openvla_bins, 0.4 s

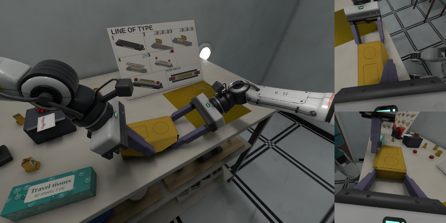R 10 72 496, -85 51 12, -28 -63 73, 92. L -50 105 398, 48 56 67, 27 63 -73, 0. Base. Camera 397, 0 -76 -65

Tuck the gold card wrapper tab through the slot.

128 128 128 128 128 128 175 126 123 133 128 128 128 2 128 128 128
